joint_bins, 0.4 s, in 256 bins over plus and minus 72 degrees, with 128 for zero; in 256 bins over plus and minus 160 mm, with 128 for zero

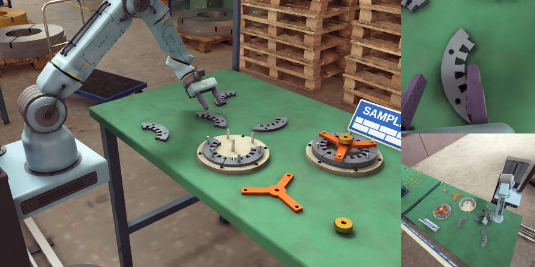R joints 12 43 16 105 -92 80 -58, 557 -145 58, -5 -75 -66, -100 7 1, 54. Torso joints 497. Base. Camera -343 -1116 636, 59 66 -46, 74 -68 -2

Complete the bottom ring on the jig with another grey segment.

128 132 127 127 126 125 131 190 128 128 128 128
